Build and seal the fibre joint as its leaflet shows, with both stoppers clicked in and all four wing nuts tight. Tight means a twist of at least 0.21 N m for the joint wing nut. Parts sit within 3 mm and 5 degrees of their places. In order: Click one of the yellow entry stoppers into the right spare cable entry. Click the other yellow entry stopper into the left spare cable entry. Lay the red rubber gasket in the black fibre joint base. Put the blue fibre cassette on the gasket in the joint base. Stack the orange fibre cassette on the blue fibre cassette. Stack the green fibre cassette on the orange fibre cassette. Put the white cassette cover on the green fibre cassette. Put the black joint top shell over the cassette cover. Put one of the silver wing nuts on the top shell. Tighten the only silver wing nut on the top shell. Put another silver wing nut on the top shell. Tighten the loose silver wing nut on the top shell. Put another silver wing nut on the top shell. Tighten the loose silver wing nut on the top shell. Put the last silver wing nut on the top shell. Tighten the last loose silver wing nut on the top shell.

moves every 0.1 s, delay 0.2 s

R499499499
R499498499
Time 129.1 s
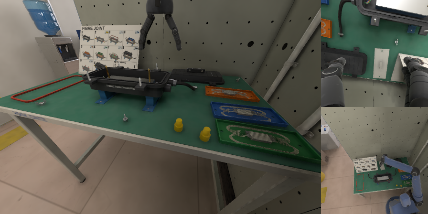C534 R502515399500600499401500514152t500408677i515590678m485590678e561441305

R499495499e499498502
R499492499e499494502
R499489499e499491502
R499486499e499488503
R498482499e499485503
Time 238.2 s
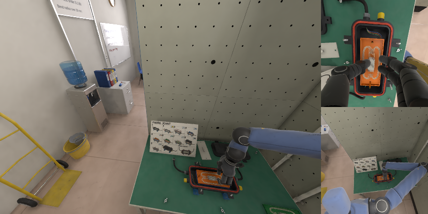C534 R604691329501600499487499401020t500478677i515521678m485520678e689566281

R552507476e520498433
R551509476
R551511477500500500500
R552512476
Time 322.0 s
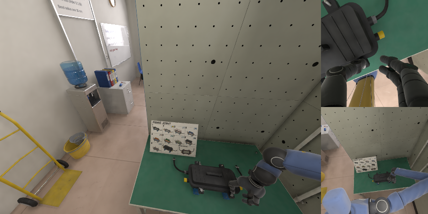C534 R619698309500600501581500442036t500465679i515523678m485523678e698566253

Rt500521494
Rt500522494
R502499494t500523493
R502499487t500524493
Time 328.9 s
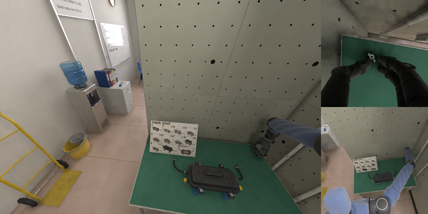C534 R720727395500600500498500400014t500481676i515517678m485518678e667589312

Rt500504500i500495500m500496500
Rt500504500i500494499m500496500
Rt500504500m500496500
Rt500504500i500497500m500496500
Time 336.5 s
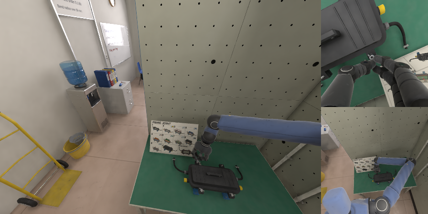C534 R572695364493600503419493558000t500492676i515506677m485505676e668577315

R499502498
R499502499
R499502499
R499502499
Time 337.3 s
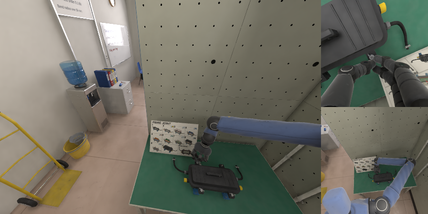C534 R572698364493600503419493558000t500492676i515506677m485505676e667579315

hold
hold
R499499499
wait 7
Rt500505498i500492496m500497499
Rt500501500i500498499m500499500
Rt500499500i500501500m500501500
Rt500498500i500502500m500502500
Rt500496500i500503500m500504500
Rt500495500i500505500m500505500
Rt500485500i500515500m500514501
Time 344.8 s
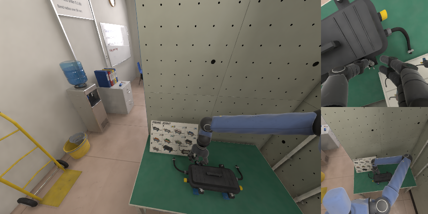C534 R567698358501600500419500558029t500472677i515524679m485523678e658570326

R486499515t500503499
R493499519t500505499
R503498520t500506499
R513498521t500508498
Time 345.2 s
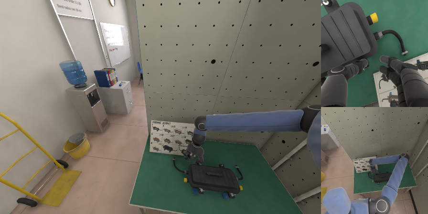C534 R561698362501600499419501558032t500469678i515524679m485523678e653571331

R519500512t500505499e513495489
R521499502
R517498491t500498501
R512499482t500496501
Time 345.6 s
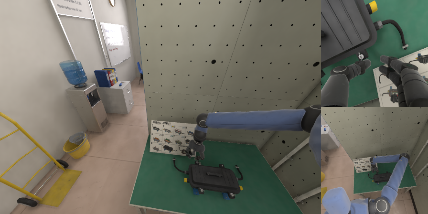C535 R568699367500600500419501558021t500480675i515524679m485523678e656570328

R503499479t500495501
R495499480t500494502
R487500486t500494502
R483500491t500495501
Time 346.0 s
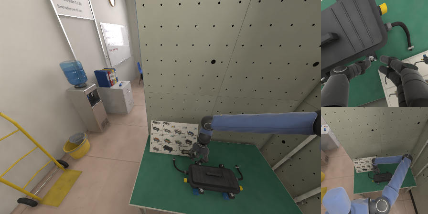C534 R570699361500600500419500558024t500477676i515524679m485523678e660570324

R487499495
Rt500501499
Rt500504499
Rt500505499
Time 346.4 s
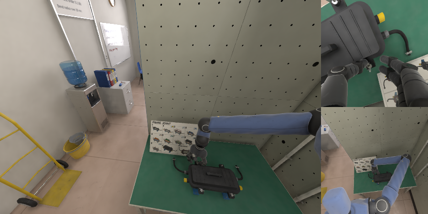C534 R566699358501600500419501558031t500470678i515524679m485523678e658571326

Rt500506499
Rt500506499
R495499502t500507498
R488499507e492499508
R482498511t500508498
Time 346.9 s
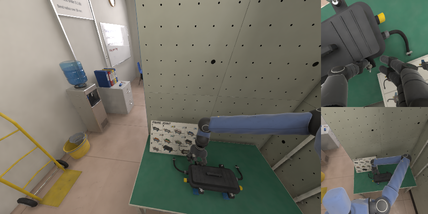C534 R566699358501600500419501558030t500471678i515524679m485523678e657571327

R485498510t500509498
Rt500514497
Rt500518496
Rt500521495
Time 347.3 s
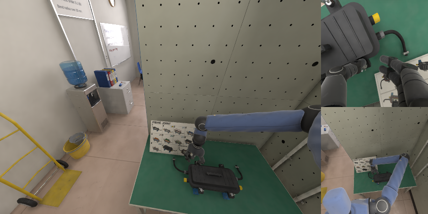C534 R563699361501600499419502558037t500464679i515524679m485523678e653571331

Rt500523494
Rt500524493
Rt500526493
Rt500527492
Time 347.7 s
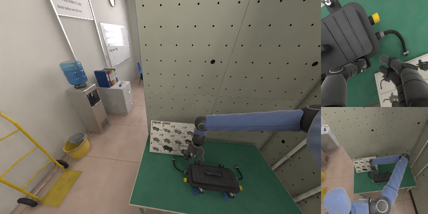C534 R563699361501600499419502558036t500465679i515524679m485523678e653571331

Rt500528491
R494498504t500529491
R496498501t500529490
R499498498t500529490
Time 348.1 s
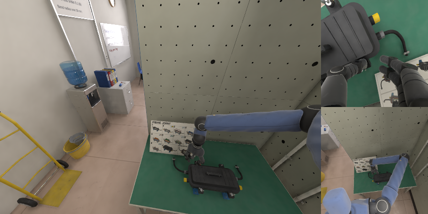C534 R563699361501600499419502558033t500468678i515524679m485523678e653571331

R502497497t500528489
R504493498
R504487500
R503481502t500516492
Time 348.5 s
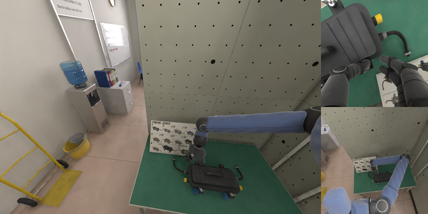C534 R565699358501600499419501558021t500480676i515524679m485523678e656571328

R503478505t500508496
R508482507t500488505
R520496515500502500500t500481508e511494489
R530512524t500482507e511502488
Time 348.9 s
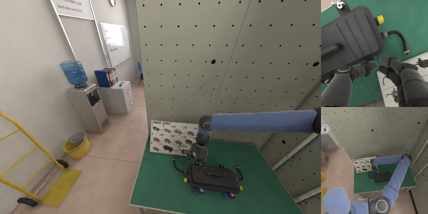C534 R568692360501600500419500558007t500494670i515524679m485523678e660566325

R533525527500503500500e508511490
R532533526500503500500t500495501e506515492
R526537520501502500500
R518537515501502500500
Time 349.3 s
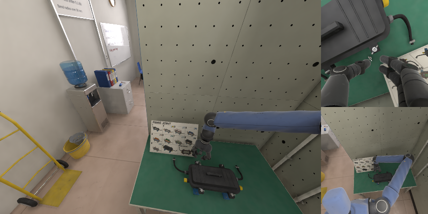C534 R580699370500600499421501561025t500476676i515524679m485523678e663569322

R509530508
R503521503
R500511500
hold
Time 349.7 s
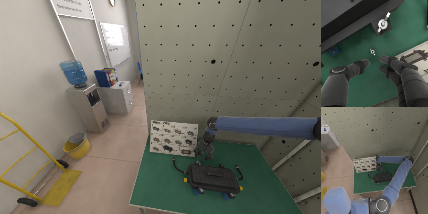C534 R587714375500600499422501563026t500475676i515524679m485523678e662577321

hold
hold
hold
hold
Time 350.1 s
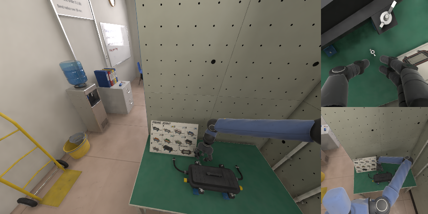C534 R587716375500600500422500563026t500475676i515524679m485523678e662577321

hold
R498507498t500504500i500496499m500496500
R497516497t500506498i500494498m500496499
R497520498t500502500i500496499m500498500e494511504
R497519499t500505499i500495499m500496499
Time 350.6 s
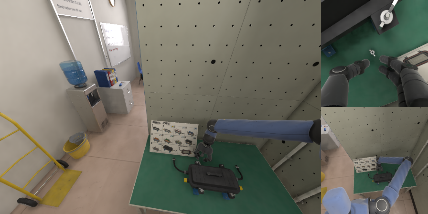C534 R587719375500600500422500563020t500478676i515521678m485521678e662580321

R498515499t500513495i500490496m500489496
R498510498t500502500i500499500m500498500
R499505499t500495502i500504502m500503502
hold
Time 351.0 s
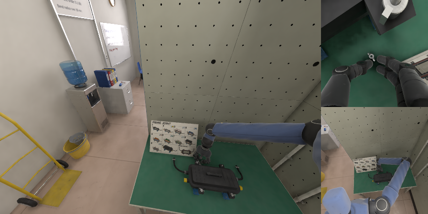C534 R586726375500600499422500563004t500487673i515513675m485514675e660583322

hold
hold
Rt500504500i500495500m500495500
Ri500495500
Ri500495500m500495500
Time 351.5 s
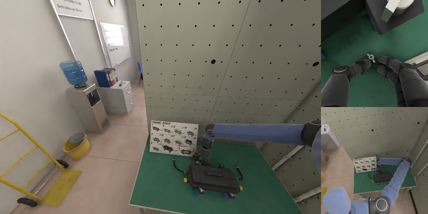C534 R586727375500600500422500563016t500480676i515518678m485518678e660584322

Rt500504501i500495500m500495500
Ri500495500m500495500
Rt500504500i500495500m500495500
Rt500506500i500495500m500495500
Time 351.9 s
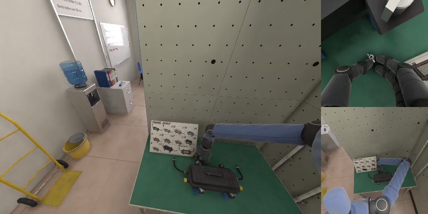C534 R586727375500600500422500563004t500485677i515512678m485511678e660584322

hold
Rt500503499i500497499m500497499
Rt500506496i500494497m500494497
Rt500510495i500491496m500492496
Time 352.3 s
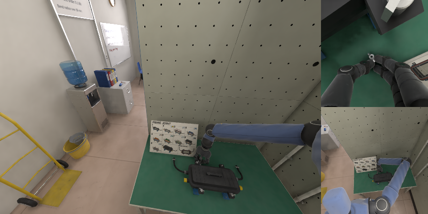C534 R586727375500600500422500563000t500490677i515508678m485506678e660584322

Ri500491496m500493497
R499498499
hold
hold
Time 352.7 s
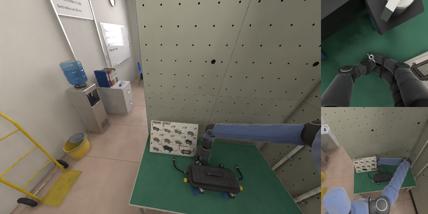C534 R586727375500600500422500563000t500492675i515507677m485504677e660584322

hold
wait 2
R500488499
R502476498
R512465493500499500500
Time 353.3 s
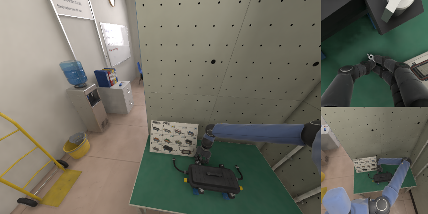C535 R587724375500600500422500563000t500492675i515506677m485504677e660583321

R522460487500498501500e525473477
R531457484499498502500
R535458482499498503500
R538459481499498503500
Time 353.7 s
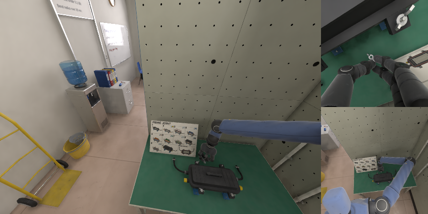C534 R595709371499600500421499561000t500492675i515506677m485504677e670572312

R539462480499498503500
R538468481e526482457
R534476483499499501500e519486465
R523492488498499501500
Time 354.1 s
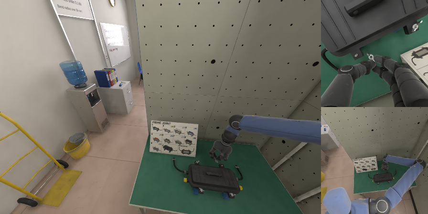C534 R611694363494600500419495559000t500492675i515506677m485504677e683563294

R510506494
R502509498
hold
hold
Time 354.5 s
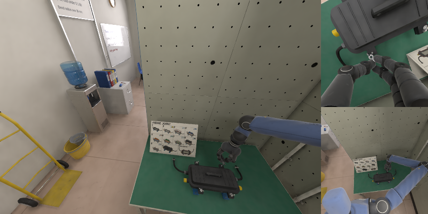C534 R618696360493600498419496558000t500492675i515506677m485504677e686564288

R499498498
hold
hold
hold
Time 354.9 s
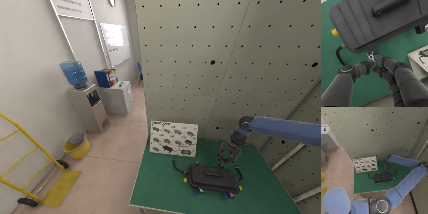C534 R618696360494600499419496558000t500492675i515506677m485504677e686564288

hold
hold
R495500497
R491502495
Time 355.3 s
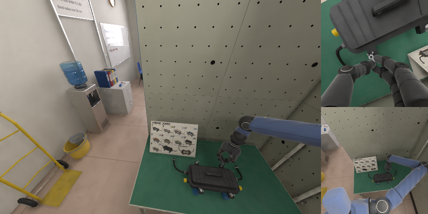C534 R618696360494600498419496558000t500492675i515506677m485504677e686564288

hold
R497499499
R498498500499500500500
hold
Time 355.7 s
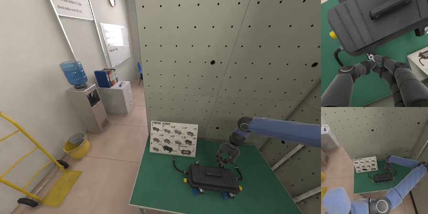C534 R616697359494600498419496558000t500492675i515506677m485504677e686565289

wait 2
R499499499
hold
R500500499
R499501499
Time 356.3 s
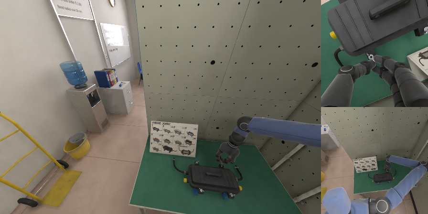C534 R616697359494600497419496558000t500492675i515506677m485504677e685565289

R499501499
R499501499i500491496
R499501499
R499502499
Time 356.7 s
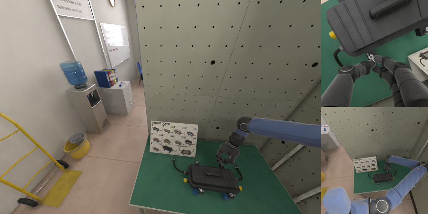C534 R616698359493600497419496558000t500492675i515506677m485504677e685565289

R499502499
R499503499
hold
R498500499
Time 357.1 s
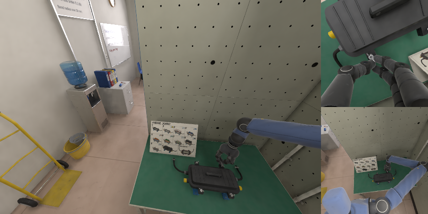C534 R616699359493600497419496558000t500492675i515506677m485504677e685566290

hold
hold
hold
Rt500504498i500495498m500497499
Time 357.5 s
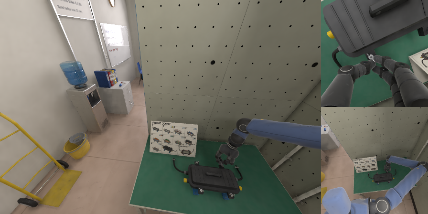C534 R616700359494600497419496558000t500492675i515506677m485504677e685567290

Rt500499500i500499500m500499500
Rt500499500i500502500m500502500
Rt500498500i500503500m500503500
Rt500497500i500504500m500504500
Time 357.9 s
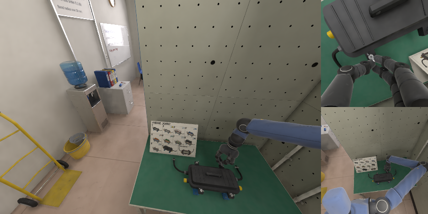C534 R616700359494600497419496558000t500490676i515507678m485504677e685567290

Rt500492500i500509500m500510500
Rt500483500i500514500m500516501
Rt500487500m500514501
Rt500494500m500509501
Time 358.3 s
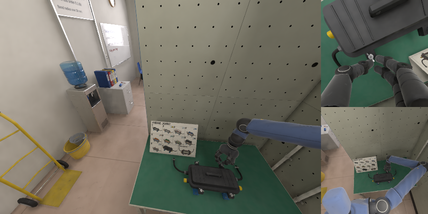C534 R616700359494600497419496558011t500481676i515516678m485514677e685567290

Rt500500501
Rm500502500
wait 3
R499497499501500499500
R499495499502500497500
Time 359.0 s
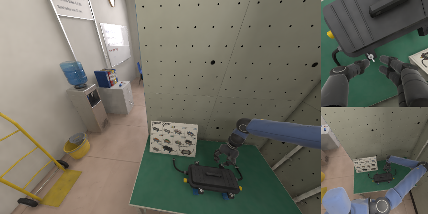C534 R616700359494600497419496558025t500475677i515523678m485523678e685567290

R497495494502500495500
R494496486502500495500
R489497482501500497500
R484498485
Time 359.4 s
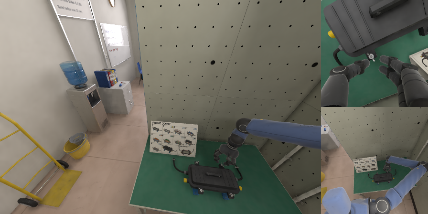C534 R615699358498600500419499558025t500475677i515523678m485523678e685566290

R480499493
R478499501e492502515
R481499510e490499519
R487499517t500502498
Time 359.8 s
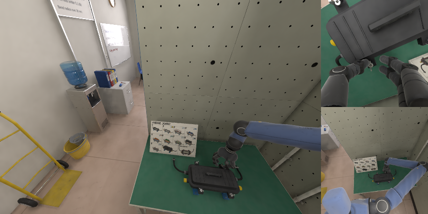C534 R609699353500600501419499558027t500473677i515523678m485523678e683567293

R496499519t500503498
R505498519
R514498514t500502499
R519498507t500501500
